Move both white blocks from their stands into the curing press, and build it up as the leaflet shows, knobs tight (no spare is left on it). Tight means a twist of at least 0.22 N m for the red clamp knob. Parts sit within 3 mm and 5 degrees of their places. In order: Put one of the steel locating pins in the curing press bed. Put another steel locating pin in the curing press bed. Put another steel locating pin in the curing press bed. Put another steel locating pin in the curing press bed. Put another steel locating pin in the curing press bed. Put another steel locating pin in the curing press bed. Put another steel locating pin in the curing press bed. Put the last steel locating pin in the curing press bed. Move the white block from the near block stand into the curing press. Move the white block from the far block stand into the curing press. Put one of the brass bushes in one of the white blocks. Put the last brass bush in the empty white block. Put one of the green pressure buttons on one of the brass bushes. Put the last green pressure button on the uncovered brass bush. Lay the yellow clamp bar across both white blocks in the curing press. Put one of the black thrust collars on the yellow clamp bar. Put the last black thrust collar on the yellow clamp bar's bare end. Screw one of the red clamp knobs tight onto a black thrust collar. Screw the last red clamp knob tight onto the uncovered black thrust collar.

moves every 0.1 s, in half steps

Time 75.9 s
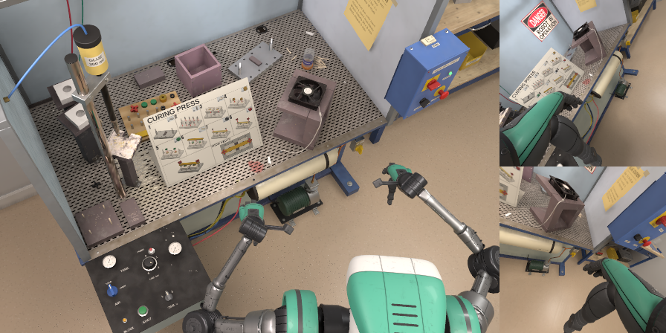C559 R629886460500600500502500600096t515488623i521606624m504606625r487607622l472604602e692867384 L516883420500600501498501400096t515512623i521394624m504394625r487393622l472396602e478888341

hold
E510500
E535501
E569503
E603504
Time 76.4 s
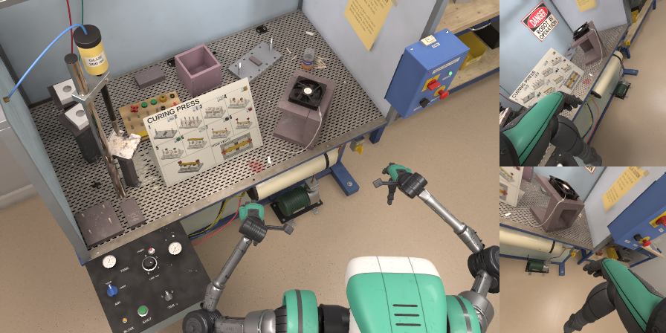C559 R629886460500600500502500600096t515488623i521606624m504606625r487607622l472604602e692867384 L516883420500600501498501400096t515512623i521394624m504394625r487393622l472396602e478888341

E624505
E629505
E614504
E582503
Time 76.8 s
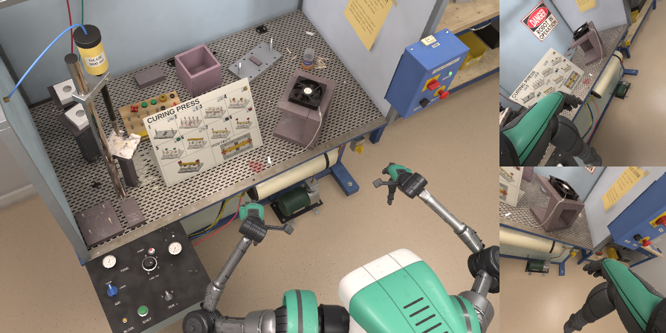C559 R629886460500600500502500600096t515488623i521606624m504606625r487607622l472604602e692867384 L517883420500600501498501400096t515512623i521394624m504394625r487393622l472396602e478888341

hold
hold
hold
hold
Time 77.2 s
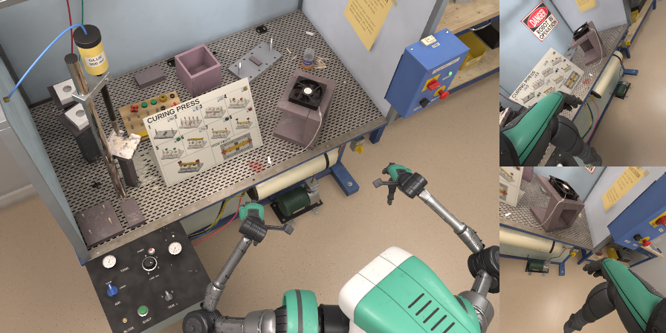C559 R629886460500600500502500600096t515488623i521606624m504606625r487607622l472604602e692867384 L516883420500600501498501400096t515512623i521394624m504394625r487393622l472396602e478888341

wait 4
R494496501500500503500
R485494503498502509500e498486506
R474488507495504512500e500472510
R467482509493506518500e496462515
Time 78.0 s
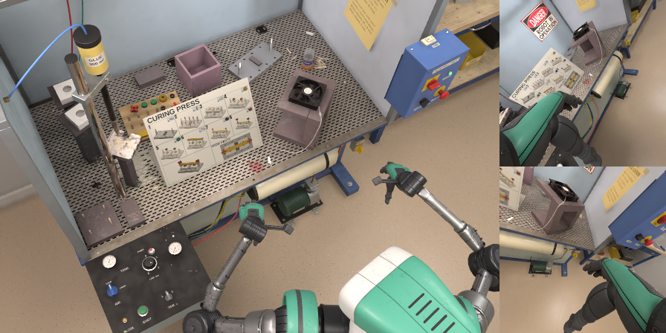C559 R627885460496600499503501600096t515488623i521606624m504606625r487607622l472604602e691865385 L517883420500600501498501400096t515512623i521394624m504394625r487393622l472396602e478888341

R460478511492510522500e494456516
R457470514491514529500e494444516
R458462517489518532500e493434515
R461450519487524538500e493426512
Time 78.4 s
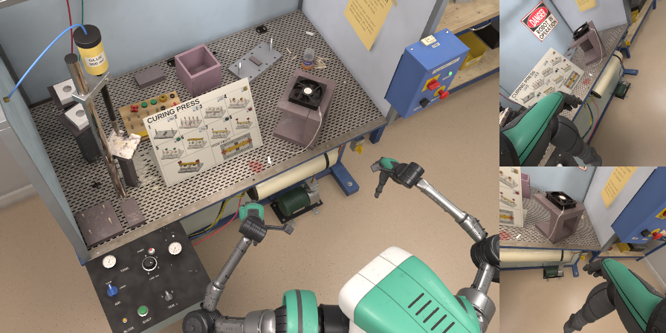C559 R617880463476597493511510599096t515488623i521606624m504606625r487607622l472604602e690854388 L516883420500600501498501400096t515512623i521394624m504394625r487393622l472396602e478888341

R465438523487532541500e495418506
R473426530487538544500e494414501
R483412536487542547500e490406497
R494396542488548549500e493408486
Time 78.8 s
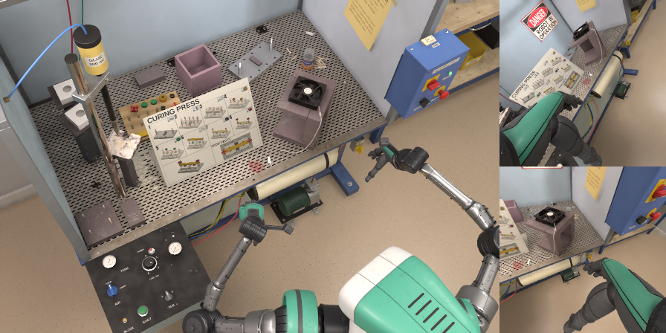C559 R610865469447585494530525592096t515488623i521606624m504606625r487607622l472604602e688837389 L516883420500600501498501400096t515512623i521394624m504394625r487393622l472396602e478888341

R507382545489552554500e493406481 Le500502500
R520368545492556556500e493410474
R533354545497556557500e494412466
R544348541500554557500e495418459
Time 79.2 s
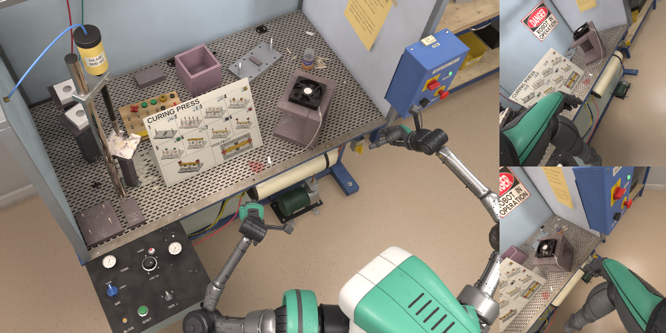C559 R612838479420559515548546575096t515488623i521606624m504606625r487607622l472604602e687818384 L516883420500600501498501400096t515512623i521394624m504394625r487393622l472396602e479888341

R552344535502550557500e495428459
R557342529505546554500e493434458
R557354519508540550500e495446459
R555368509509534546500e498454462
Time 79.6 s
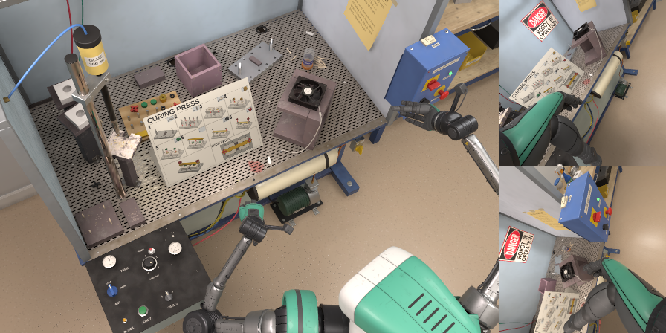C559 R623806486414525544549563560096t515488623i521606624m504606625r487607622l472604602e685805376 L516883420500600501498501400096t515512623i521394624m504394625r487393622l472396602e479888341

R550388502508526538500e498464467
R541410500507520529500e498472475
R528442497505512519500e498484483
R514470499504506511500
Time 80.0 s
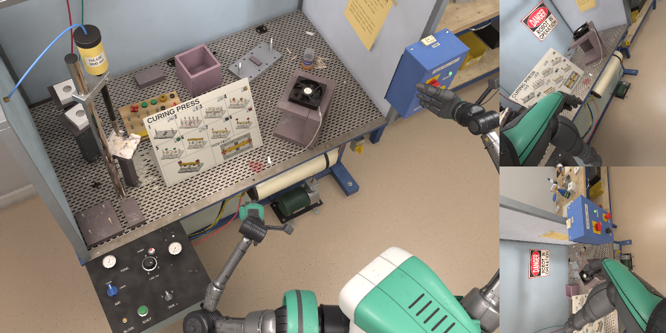C559 R631786487418504557542571556096t515488623i521606624m504606625r487607622l472604602e685799370 L517883420500600501498501400096t515512623i521394624m504394625r487393622l472396602e479888341

hold
R500498500 L500498500
hold
hold
hold
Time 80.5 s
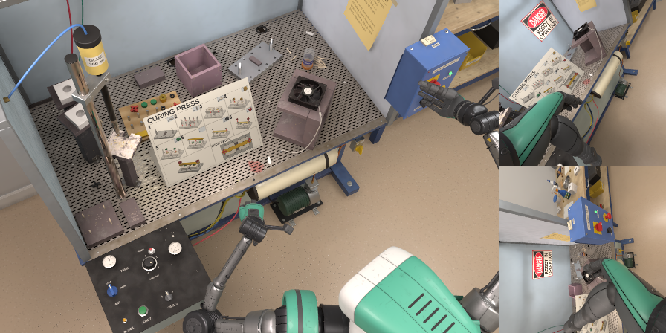C559 R632785487418502558542571556096t515488623i521606624m504606625r487607622l472604602e685799370 L516883420500600501498501400096t515512623i521394624m504394625r487393622l472396602e479888341

hold
Rm500499500
Ri498500500m500488501r500494501l500499501
Ri496500500m500457488r500467498l502482507
Ri495500500m501443464r502439474l505451500
Rm502458455r502446453l507438474
